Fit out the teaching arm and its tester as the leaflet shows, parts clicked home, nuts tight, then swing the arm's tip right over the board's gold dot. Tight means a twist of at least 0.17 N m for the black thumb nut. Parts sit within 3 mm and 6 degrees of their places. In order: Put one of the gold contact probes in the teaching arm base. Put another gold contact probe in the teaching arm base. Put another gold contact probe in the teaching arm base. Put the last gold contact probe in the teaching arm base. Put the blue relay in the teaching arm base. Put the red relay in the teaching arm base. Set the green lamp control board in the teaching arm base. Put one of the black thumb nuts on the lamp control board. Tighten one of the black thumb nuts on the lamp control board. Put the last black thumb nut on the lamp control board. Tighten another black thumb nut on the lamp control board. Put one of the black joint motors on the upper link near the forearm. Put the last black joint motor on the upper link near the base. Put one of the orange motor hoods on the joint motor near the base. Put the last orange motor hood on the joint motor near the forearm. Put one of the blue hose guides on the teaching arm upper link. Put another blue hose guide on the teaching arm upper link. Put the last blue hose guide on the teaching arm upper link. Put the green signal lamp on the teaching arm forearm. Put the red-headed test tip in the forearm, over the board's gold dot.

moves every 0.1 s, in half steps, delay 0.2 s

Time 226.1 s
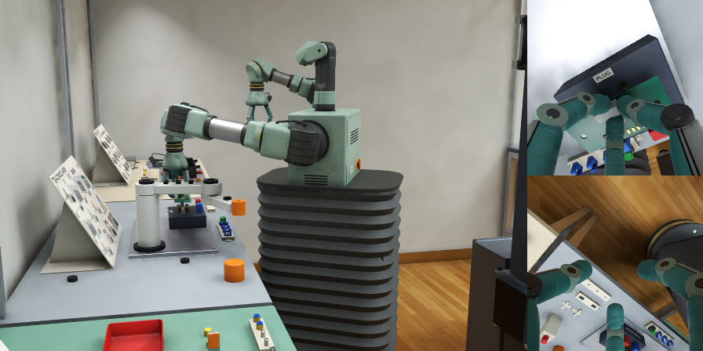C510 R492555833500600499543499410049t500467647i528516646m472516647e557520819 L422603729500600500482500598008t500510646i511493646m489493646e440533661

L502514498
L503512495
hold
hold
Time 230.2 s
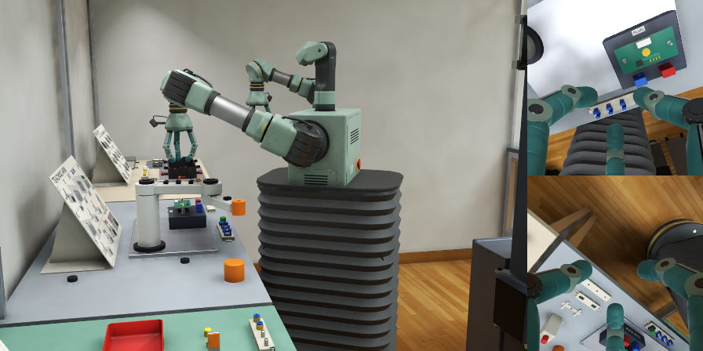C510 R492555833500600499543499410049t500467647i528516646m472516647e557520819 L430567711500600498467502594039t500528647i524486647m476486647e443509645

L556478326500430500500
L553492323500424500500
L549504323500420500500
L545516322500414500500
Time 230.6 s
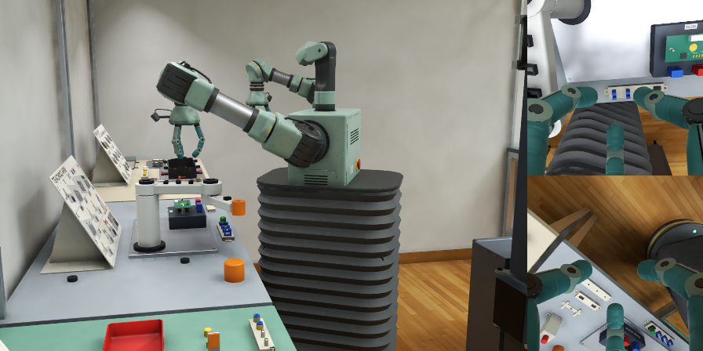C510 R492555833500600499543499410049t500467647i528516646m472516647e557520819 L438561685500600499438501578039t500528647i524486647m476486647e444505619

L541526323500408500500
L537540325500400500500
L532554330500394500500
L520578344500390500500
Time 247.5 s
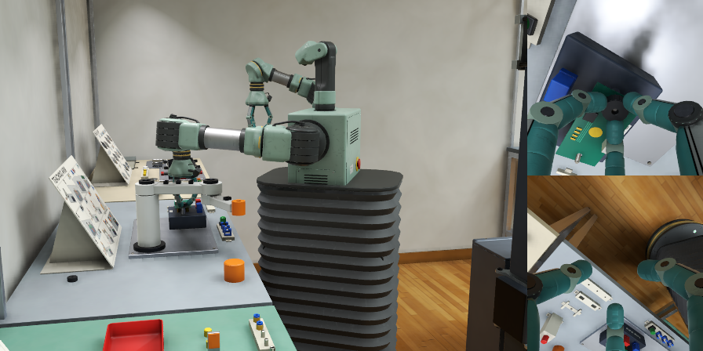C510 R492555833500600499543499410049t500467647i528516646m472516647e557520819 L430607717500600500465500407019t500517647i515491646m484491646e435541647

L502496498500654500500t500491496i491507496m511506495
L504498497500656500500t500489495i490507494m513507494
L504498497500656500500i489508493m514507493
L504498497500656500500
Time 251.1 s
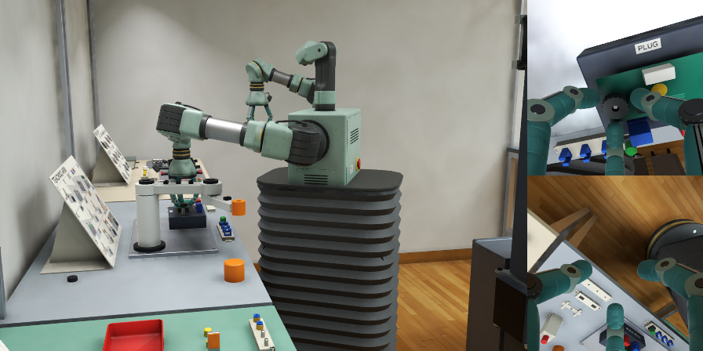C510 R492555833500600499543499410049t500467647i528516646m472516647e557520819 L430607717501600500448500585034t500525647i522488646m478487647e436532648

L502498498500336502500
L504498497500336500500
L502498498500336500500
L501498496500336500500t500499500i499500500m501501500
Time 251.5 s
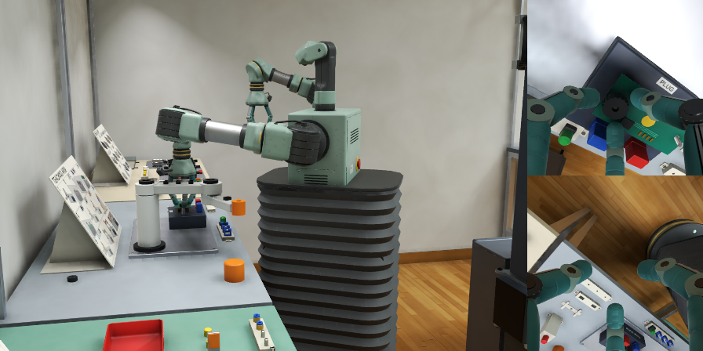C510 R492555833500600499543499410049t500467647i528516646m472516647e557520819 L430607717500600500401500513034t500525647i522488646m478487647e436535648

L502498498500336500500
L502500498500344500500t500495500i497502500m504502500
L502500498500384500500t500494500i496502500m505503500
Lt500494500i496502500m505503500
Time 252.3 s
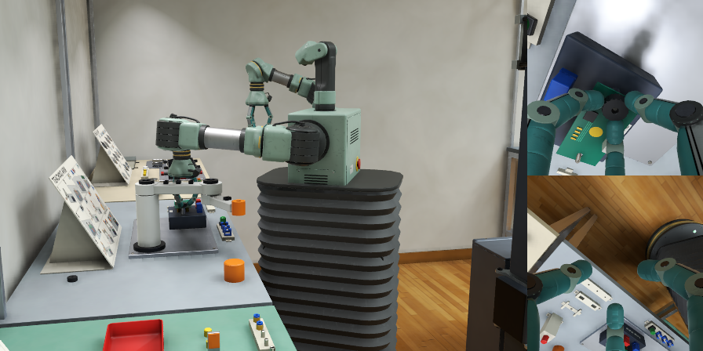C510 R492555833500600499543499410049t500467647i528516646m472516647e557520819 L430607717500600500468500405023t500519647i517490647m483490647e435541647

Lt500491497i494504496m510506496
Lt500489496i491505495m512507495
L502498498500506500500
L504498497502546500500m511507495
L504498497502592500500
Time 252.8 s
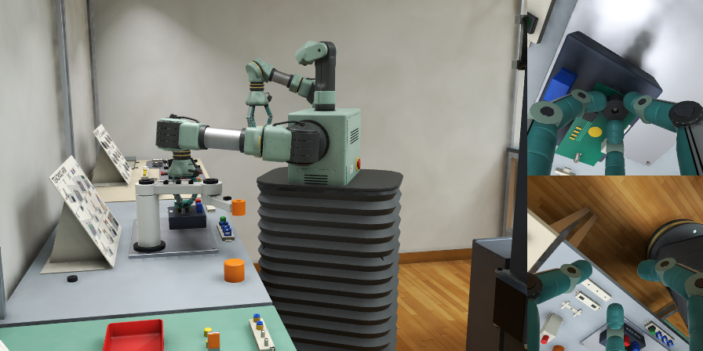C510 R492555833500600499543499410049t500467647i528516646m472516647e557520819 L430607717500600500469500405020t500517647i515491646m484491647e435541647

L504498497500630500500
L504498497500646500500t500490496i491506495m513507494
L504498497500654500500t500489495i489507494m514508493
L504498497500656500500t500488495i488508493m515509492
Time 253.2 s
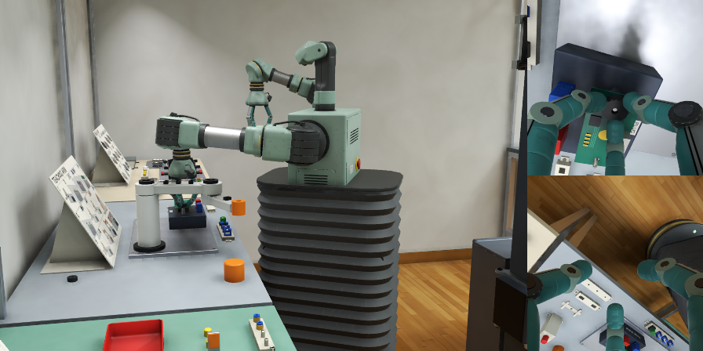C510 R492555833500600499543499410049t500467647i528516646m472516647e557520819 L430607717500600500437500422020t500517647i515491646m484491647e435540647

L504498497500656500500
L504498497500656500500
L504496497500656500500i488507494
L504496497500658500500
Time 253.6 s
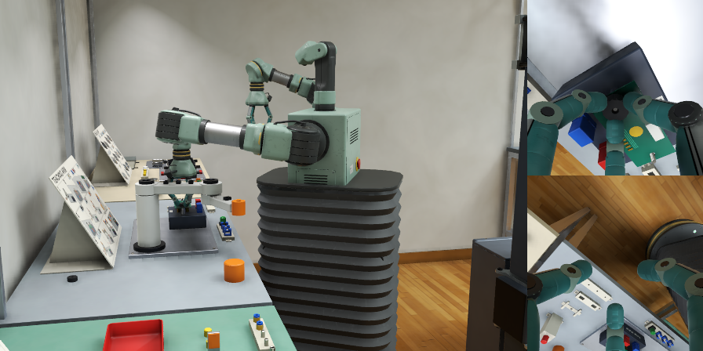C510 R492555834500600499543499410049t500467647i528516646m472516647e557520819 L430607717500600500400500494019t500517647i515491646m485491647e436536648

L504498497500658500500
L504498497500656500500
L504498497500656500500
L504496497500656498500
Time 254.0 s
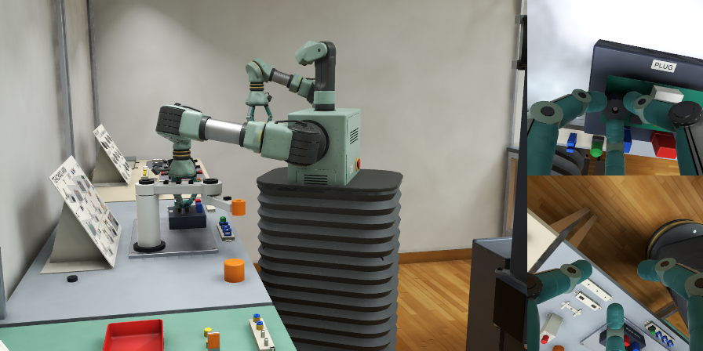C510 R492555833500600499543499410049t500467647i528516646m472516647e557520819 L430607717500600500429500571019t500518647i515492646m485491647e436533648

L503496495500658498500
L503496495500656500500
L503498495500656500500i486507493m512509493
L504498497500656500500
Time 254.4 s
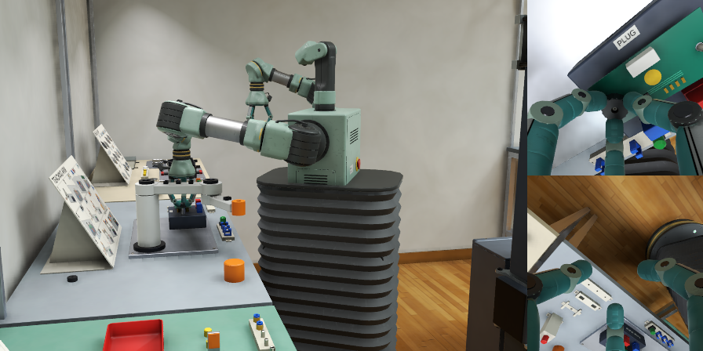C510 R492555833500600499543499410049t500467647i528516646m472516647e557520819 L430607717500600500506500600019t500517647i516492646m486491647e437530649

L504496497500658500500
L502496498500658500500
L501496496500658500500
L501496496500648500500t500491496i490506495m510508495
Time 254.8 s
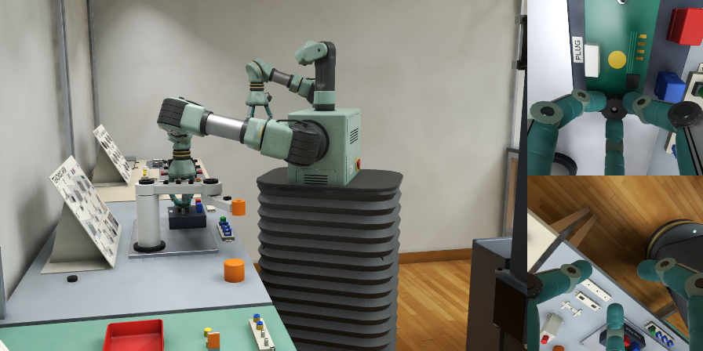C510 R492555834500600499543499410049t500467647i528516646m472516647e557520819 L430607717500600500578500562019t500517647i516491646m485491647e438528650

L501496496500608500500t500497499i497502499m504503499
L501494496500556500500t500501500i501500500m500499500
L501494496500502500500t500502500i502499500m499499500
L502494498500460500500t500503499i503499499m498499499
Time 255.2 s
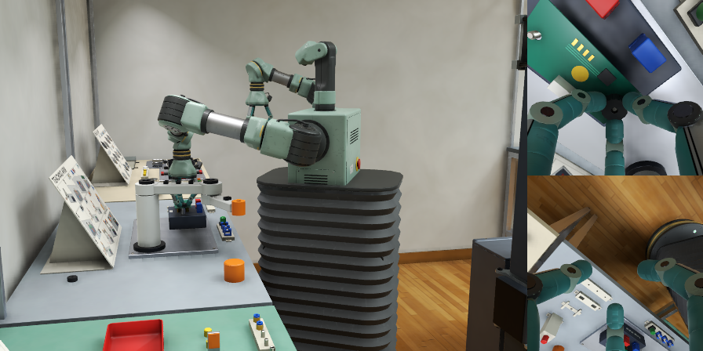C510 R492555834500600499543499410049t500467647i528516646m472516647e557520819 L430607717500600500599500488020t500517647i516490647m484490647e438527650

L502496498500414500500t500504499i503498499m497498499
L502496498500378500500t500506500i505497500m495498500
L502498498500354500500i503498500
L502498498500342500500m497499500
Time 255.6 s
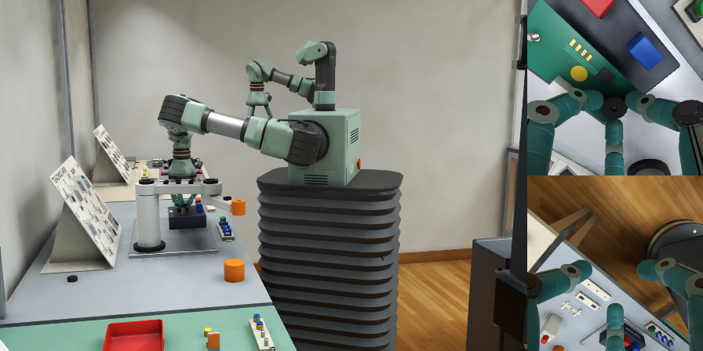C510 R492555833500600499543499410049t500467647i528516646m472516647e557520819 L430607717500600500600500498026t500521646i519489646m483489647e438526650

L502498498500338502500
L502498498500336502500
L501498496500336500500
L502498498500336500500e495522497
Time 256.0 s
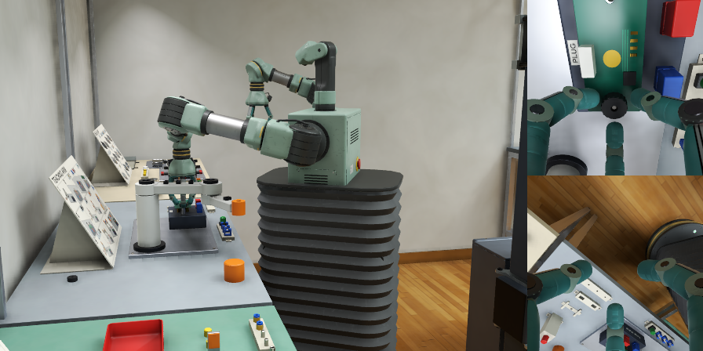C510 R492555833500600499543499410049t500467647i528516646m472516647e557520819 L430607717501600500570500571034t500525647i522487646m479487647e438528650

L502498498500336500500
L502498498500336500500
L502496498500336502500
L501496496500334502500
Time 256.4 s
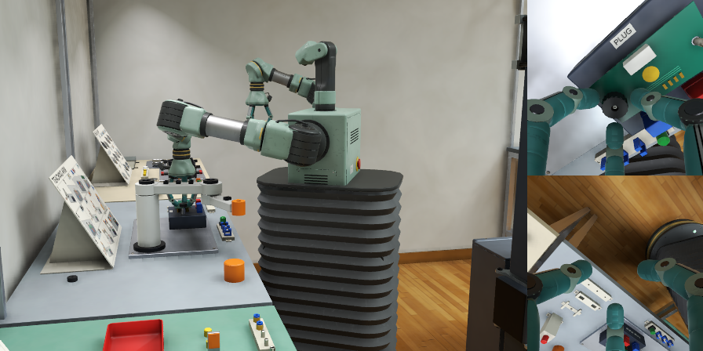C510 R492555833500600499543499410049t500467647i528516646m472516647e557520819 L430607717501600500490500599034t500525647i522487646m478487647e437530649

L503498495500334500500
L502498498500334500500
L502498498500336500500
L502496498500336500500
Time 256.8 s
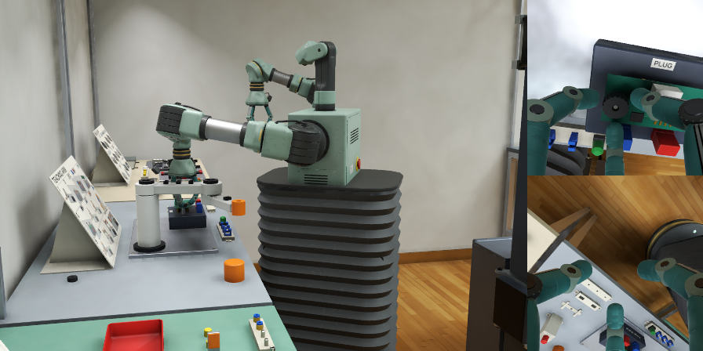C510 R492555833500600499543499410049t500467647i528516646m472516647e557520819 L430607717500600500416500555034t500525647i522487646m478487647e436533648

L502498498500336500500
L502498498500336500500t500499500m501501500
L502500498500336500500t500496499i496502499m505503498
L502500498500344500500t500496500i498501501m503502500
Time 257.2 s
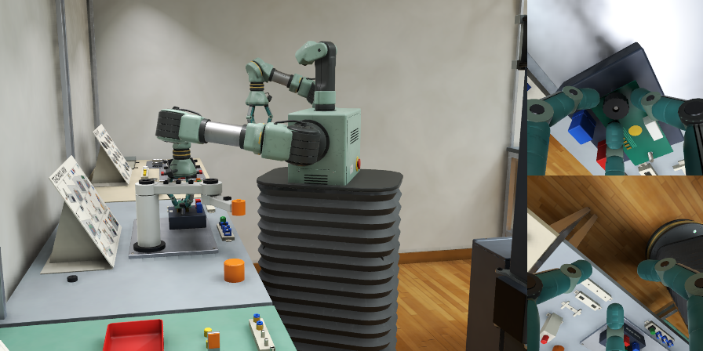C510 R492555833500600499543499410049t500467647i528516646m472516647e557520819 L430607717500600500405500470034t500525647i522487646m478487647e436536647

L502500498500384502500t500495500i497502501m504502500
L502500498t500496500i497502501m503502501
L504500497500472500500t500495500i496503500m504502500
Lt500499500i495503500m504503500
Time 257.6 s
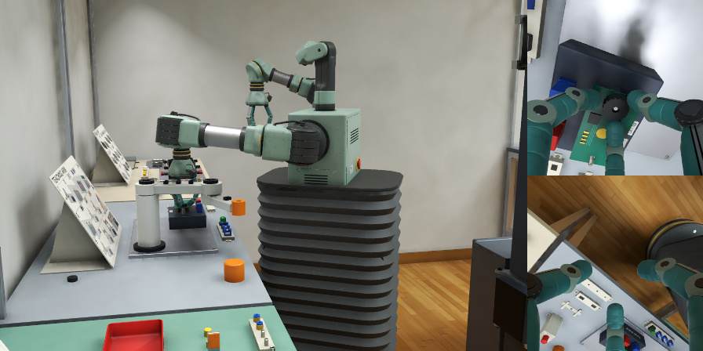C510 R492555833500600499543499410049t500467647i528516646m472516647e557520819 L430607717500600500458500409027t500521647i520488647m482489646e435540647

Li495503500m500501500
Lt500498499i498501499m502502499
Lt500493497i494504496m508504496
L501498496t500490496i491505494m512507494
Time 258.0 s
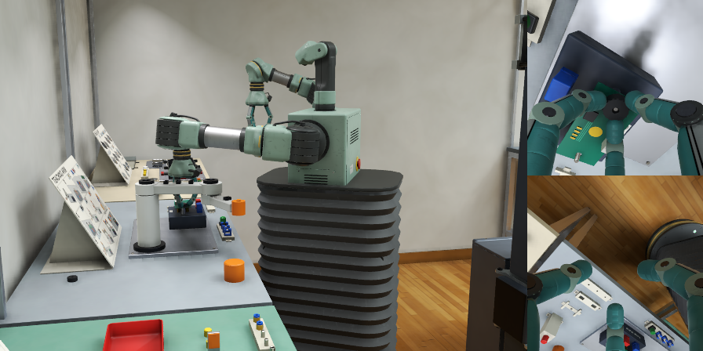C510 R492555833500600499543499410049t500467647i528516646m472516647e557520819 L430607717500600500469500405022t500520647i515491648m483490647e435540647

L501498496500508500500i491505495
L501498496500546500500
L502496498500592500500
L502496498500628500500
L502496498500646500500
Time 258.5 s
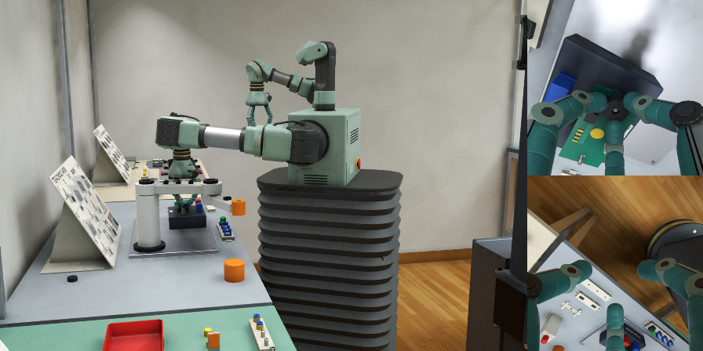C510 R492555833500600499543499410049t500467647i528516646m472516647e557520819 L430607717500600500459500409020t500518646i514491646m484491647e435540647

L502496498502654500500i492507495m512506494
L502498498502656500500t500490496i491508495m514506494
L502498498500656500500t500489495i490509494m515507493
L502496498500656500500t500488495i489509494
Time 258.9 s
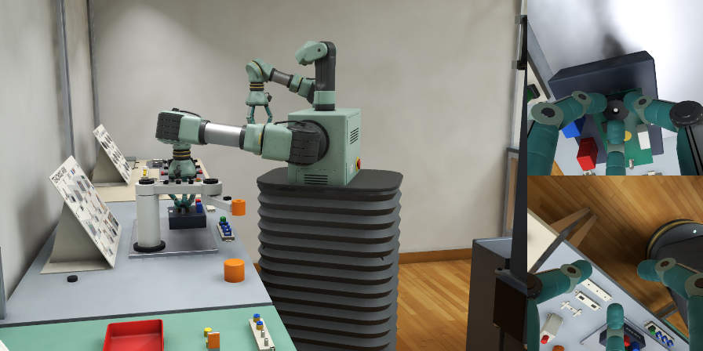C510 R492555833500600499543499410049t500467647i528516646m472516647e557520819 L430607717500600500407500463019t500518647i514491646m484492646e436537648

L504496497500656500500
L504496497500658500500
L504496497500658500500
L504496497500658500500
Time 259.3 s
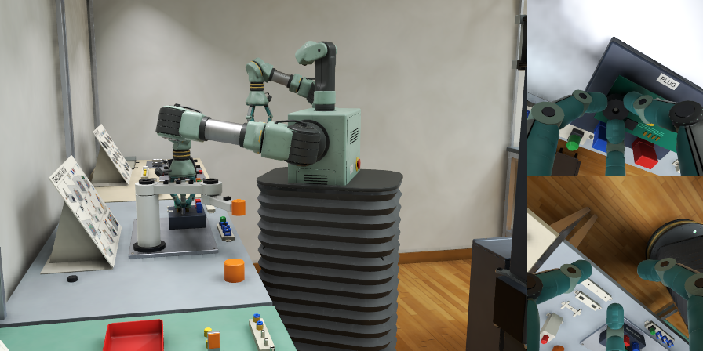C510 R492555834500600499543499410049t500467647i528516646m472516647e557520819 L430607717500600500411500545019t500518647i515491646m484491646e436533648

L504496497500656500500
L504496497500656500500
L504496497500656500500
L504496497500656500500
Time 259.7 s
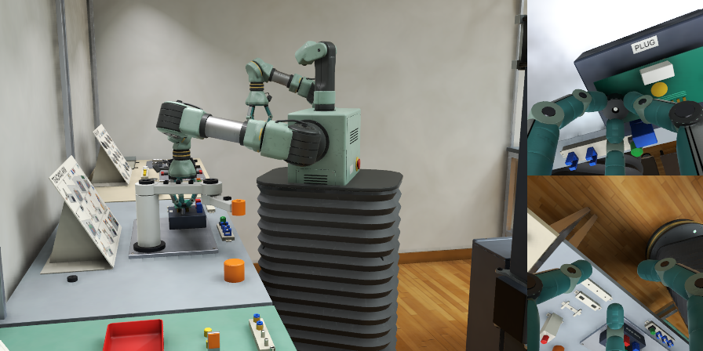C510 R492555833500600499543499410049t500467647i528516646m472516647e557520819 L429607717500600500474500597019t500518647i515492646m485491646e437531649

L504496497500656498500
L504496497500658498500
L503496495500658500500
L503496495500658500500i487509493
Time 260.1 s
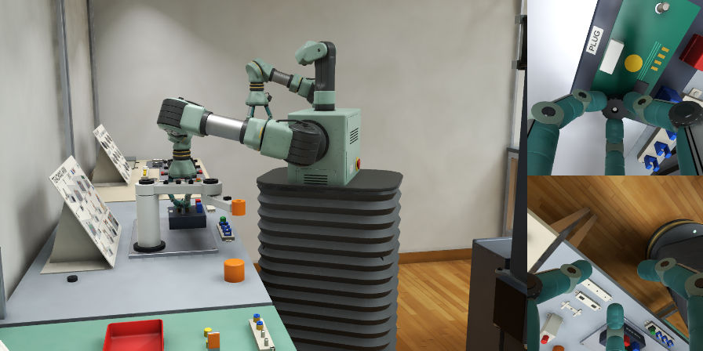C510 R492555834500600499543499410049t500467647i528516646m472516647e557520819 L430607717500600500555500584019t500517647i516491647m485491646e437529650

L503496495500656500500
L503496495500648500500t500492496i490507494m510506494
L501496496500608500500t500497499i497502498m504502498
L501494496500558500500t500501500i501500500m499500500
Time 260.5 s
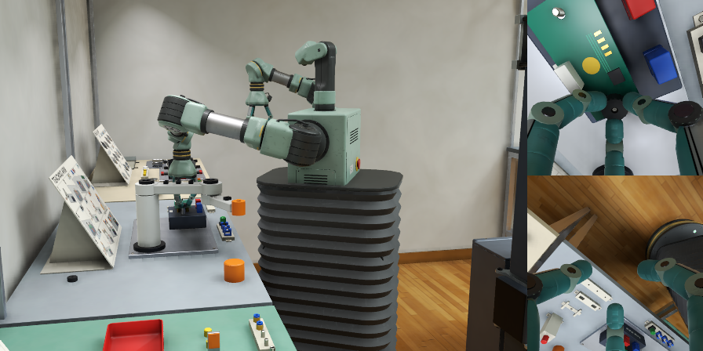C510 R492555834500600499543499410049t500467647i528516646m472516647e557520819 L430607717500600500599500514019t500517647i515491647m485490647e438527650

L501494496500502500500t500502500i502500500m499499500
L502494498500460500500t500504500i503499500m498499500
L502496498500414500500t500504500i503499500m497498500
L502496498500378500500t500506500i504497500m495498500
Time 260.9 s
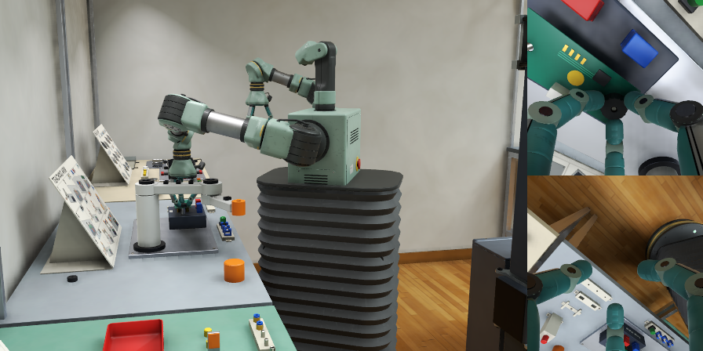C510 R492555833500600499543499410049t500467647i528516646m472516647e557520819 L430607717500600500599500483023t500519647i518490647m483489647e438526650

L502498498500352500500i503498500
L502498498500342500500
L502498498500338500500
L502498498500336502500e495522497
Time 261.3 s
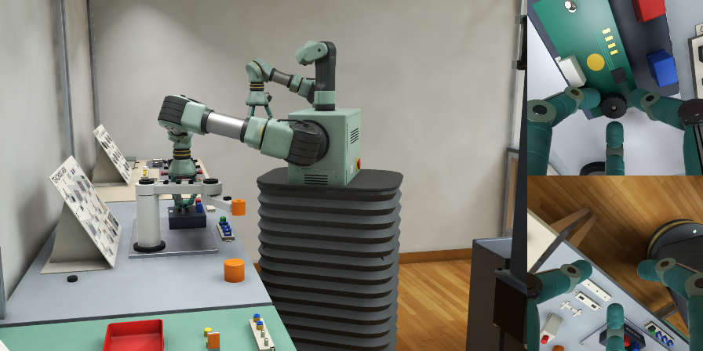C510 R492555833500600499543499410049t500467647i528516646m472516647e557520819 L430607717500600499589500545033t500525647i521487647m479487647e438527650

L501498496500336502500
L501498496500336500500
L502496498500336500500
L502498498500336500500
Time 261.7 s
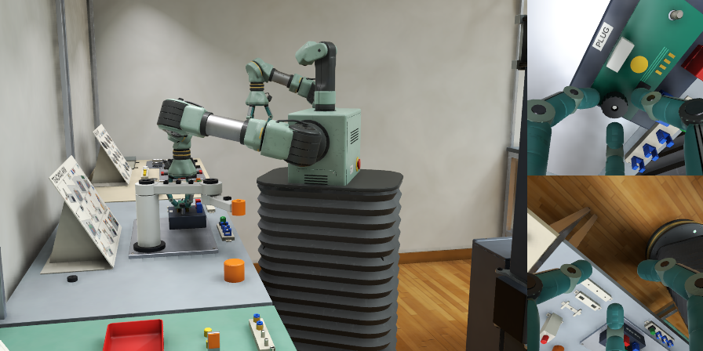C510 R492555833500600499543499410049t500467647i528516646m472516647e557520819 L430607717500600500522500597034t500525647i522487647m478487647e437529649

L502496498500336502500
L501498496500334502500
L502498498500334502500
L502498498500336500500
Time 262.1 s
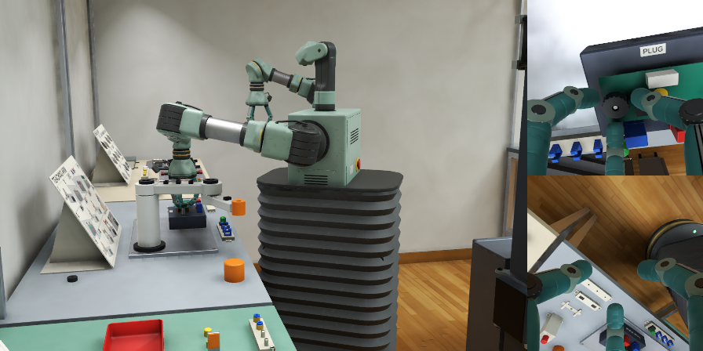C510 R492555833500600499543499410049t500467647i528516646m472516647e557520819 L430607717500600500439500579035t500525647i522487647m478487647e437532649

L502498498500336500500
L502496498500336500500
L504498497500336500500
L502498498500336502500t500499499i498501499m501501499
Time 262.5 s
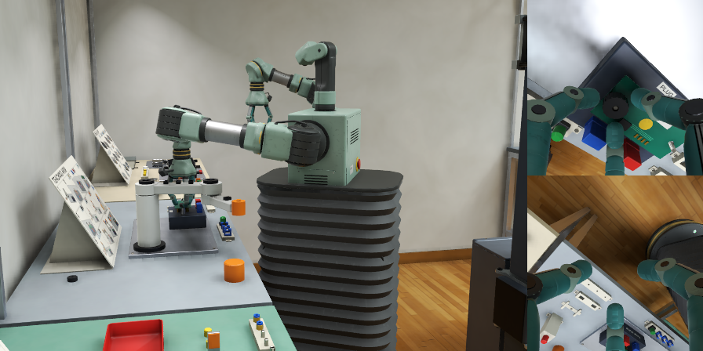C510 R492555833500600499543499410049t500467647i528516646m472516647e557520819 L430607717500600500400500503035t500525647i522487647m478487647e436534648

L502498498500336502500t500498500i499501500m501501500
L502500498500344500500t500496500i496503500m504502500
L502500498502384500500t500496500i496503500m504502500
L501500496502432500500t500495500i495503500m505503500
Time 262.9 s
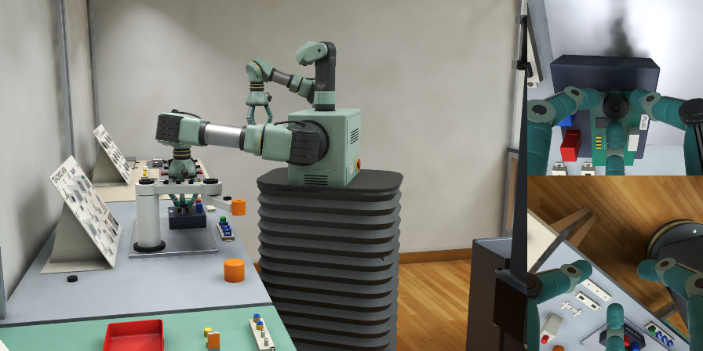C510 R492555833500600499543499410049t500467647i528516646m472516647e557520819 L430607717500600500435500424032t500524646i521488647m479488647e435538647

Lt500495500i495503500m504503500
L501498496500490500500t500496500i495502500m504503500
L502498498t500499500i499500500m501501500
Lt500496498i494503497m507504497
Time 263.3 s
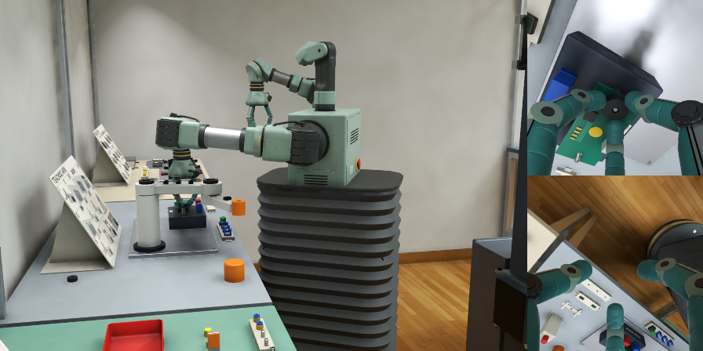C510 R492555833500600499543499410049t500467647i528516646m472516647e557520819 L430607717500600500469500405022t500519647i516491647m483490647e435540647

Lt500492496i489506493m512507493
Lt500489495i486508492m515509492
L502498498500508500500
L502498498500548500500
L501498496500592500500t500494497i491505495m509506495
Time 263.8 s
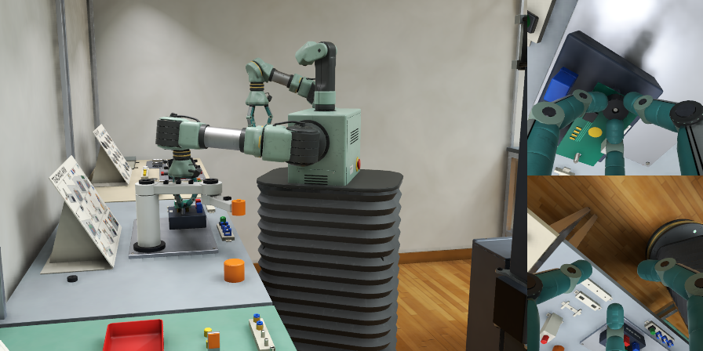C510 R492555834500600499543499410049t500467647i528516646m472516647e557520819 L430607717500600500470500405019t500518646i515492646m485491647e435540647

L502498498500630500500
L502498498500646500500m510505495
L502496498500654500500t500493497i491506495m511505495
L502496498500656500500t500491496i490507495m512506494
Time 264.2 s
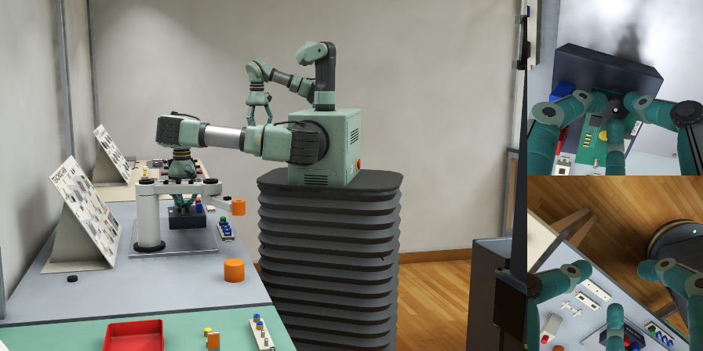C510 R492555833500600499543499410049t500467647i528516646m472516647e557520819 L430607717500600500437500422019t500518646i514491646m484491646e435539647

L502496498502656500500t500490496i488507494m513507493
L502496498502656500500i487508493m514507493
L502496498500656500500
L504496497500658500500t500490495
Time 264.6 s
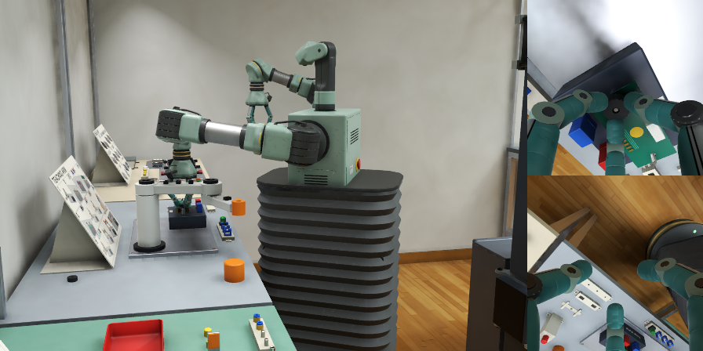C510 R492555833500600499543499410049t500467647i528516646m472516647e557520819 L430607717500600500400500494019t500518646i515492646m484491646e436535648

L504496497500658500500
L504496497500658500500
L504496497500656500500
L504496497500656500500
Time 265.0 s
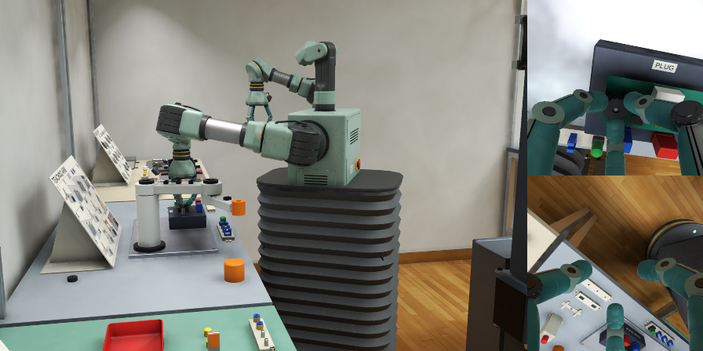C510 R492555833500600499543499410049t500467647i528516646m472516647e557520819 L430607717500600500429500571019t500518646i515492646m485491646e437532649

L504496497500656500500
L504496497500656500500
L504496497500656500500
L504496497500658498500
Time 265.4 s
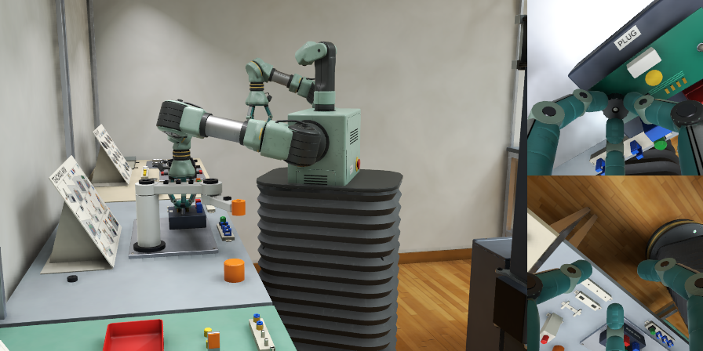C510 R492555833500600499543499410049t500467647i528516646m472516647e557520819 L429607717500600500506500600019t500518646i515492646m485491646e437530649

L504496497500658498500
L504496497500658500500
L504496497500656500500
L503496495500648500500t500493497i490506495m509506495
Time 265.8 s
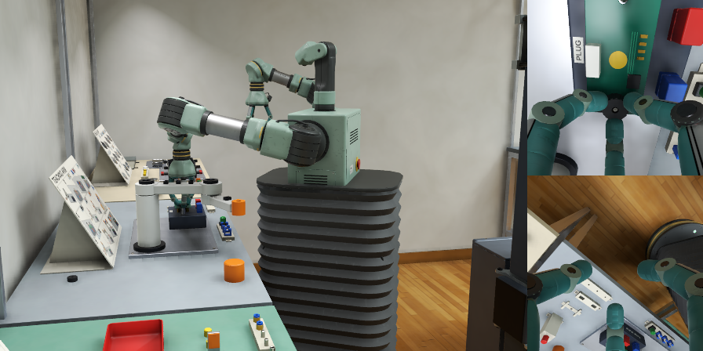C510 R492555834500600499543499410049t500467647i528516646m472516647e557520819 L429607717500600500578500562019t500518646i515492646m485491646e438528650

L503494495500608500500t500498499i496502498m503502498
L503494495500558500500t500501500i501500500m499500500
L503494495500502500500t500502500i502500500m499499500
L501494496500460500500t500504500i503499500m498499500
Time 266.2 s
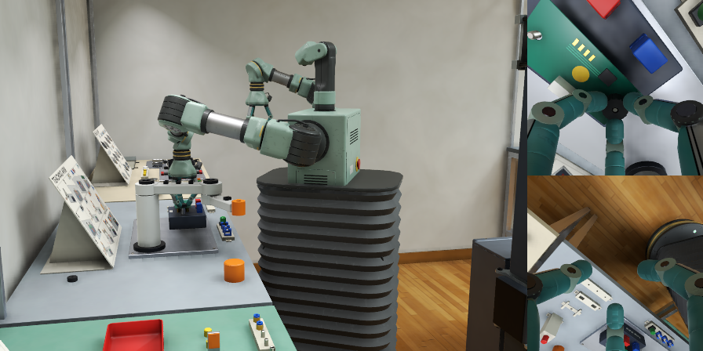C510 R492555834500600499543499410049t500467647i528516646m472516647e557520819 L430607718500600500599500488020t500518646i515491647m484491646e438526650

L502496498500414500500t500505500i503499499m497498499
L502496498500378500500i505497500m496498500
L502498498500352500500t500503501i504498500m496498500
L502498498500342500500
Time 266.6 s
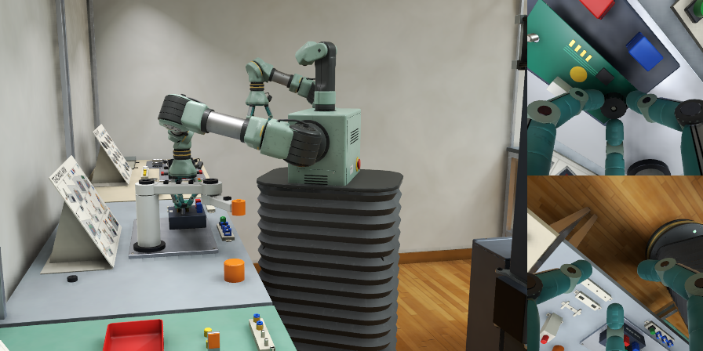C510 R492555833500600499543499410049t500467647i528516646m472516647e557520819 L430607717500600500600500498026t500522646i518490647m482489646e438526650

L501498496500338500500
L502498498500336500500t500501500
L501498496500336502500
L502498498500336502500
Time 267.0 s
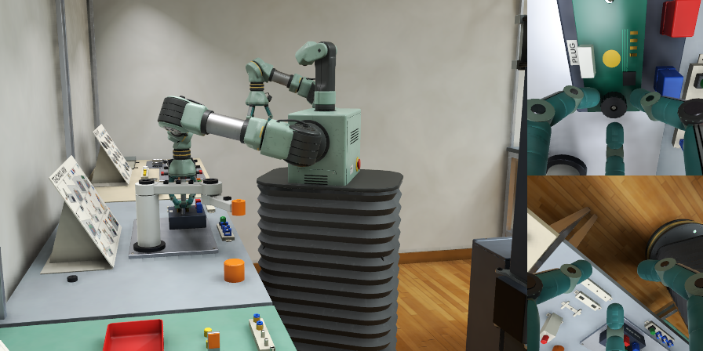C510 R492555834500600499543499410049t500467647i528516646m472516647e557520819 L430607717500600499570500571034t500525647i522488647m478487646e438528650

L502496498500336502500
L502496498502336500500
L502498498500336500500e495524497
L501498496500336500500
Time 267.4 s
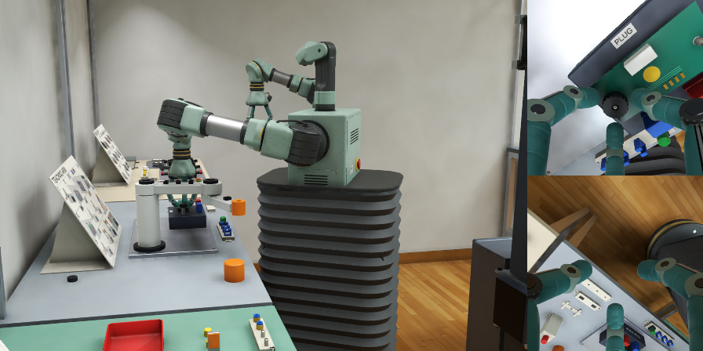C510 R492555833500600499543499410049t500467647i528516646m472516647e557520819 L430607717500600500490500599035t500525647i522488647m478487646e437529649

L502498498500334500500
L502498498500334500500
L502498498500336500500
L502498498500336500500
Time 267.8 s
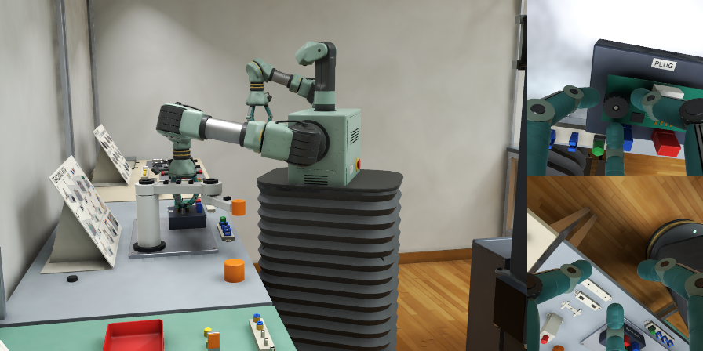C510 R492555833500600499543499410049t500467647i528516646m472516647e557520819 L430607717500600500416500555035t500525647i522488647m478487646e436532648

L502498498500336502500
L504498497500336500500t500499500i499500500
L502498498500336500500t500496499i494503498m505503498
L502498498500344500500t500497500i497501500m502502500
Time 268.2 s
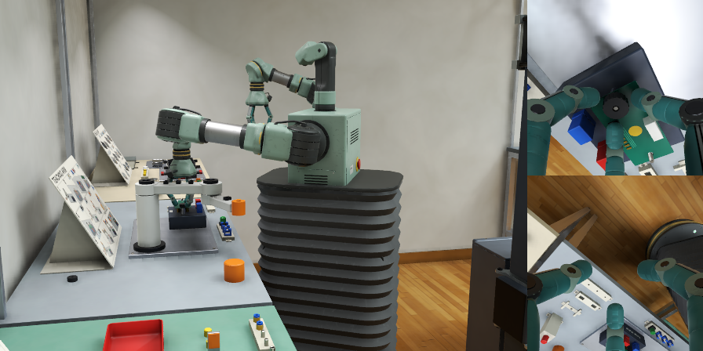C510 R492555833500600499543499410049t500467647i528516646m472516647e557520819 L430607717500600500405500470035t500525647i522488647m478487646e436536648

L501500496500384500500t500496500i496502500m503502500
L502500498500432500500t500496501i497501501m502501501
Lt500496500i496502500m503502500
Lt500495500i496502500m504502500
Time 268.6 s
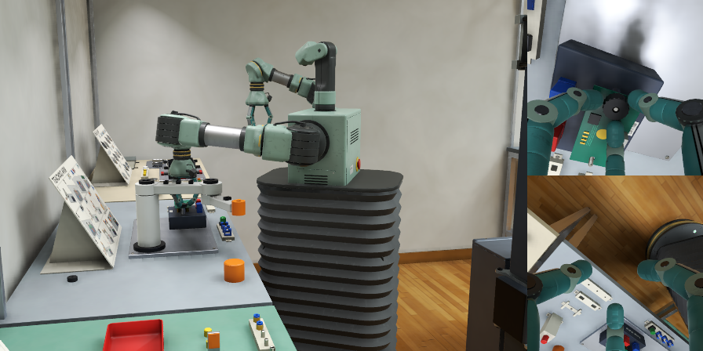C510 R492555833500600499543499410049t500467647i528516646m472516647e557520819 L430607717500600500458500409028t500522646i519489646m481489646e435539647

Lt500499500i496503500m501501500
Lt500498499i497502499m503501499
Lt500493497i492505496m508504496
Lt500489494i488507492m513507493
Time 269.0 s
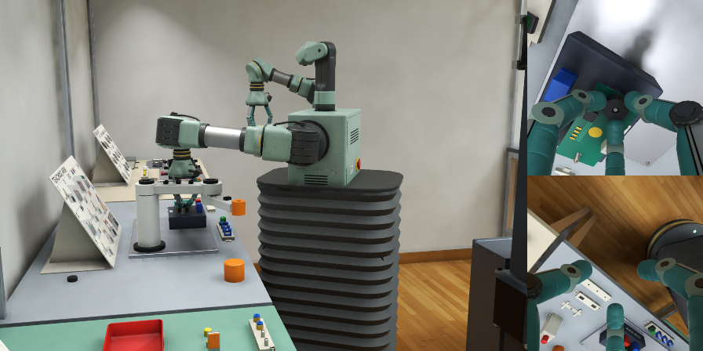C510 R492555833500600499543499410049t500467647i528516646m472516647e557520819 L430607717500600500470500405021t500519647i515491647m483490647e435540647

L501498496500508500500t500487494i485509491m515509492
L501498496500546500500t500487493i484509490m516509491
L502498498500590500500t500487494
L502498498500626500500m516509491
L502498498500644500500i485510491
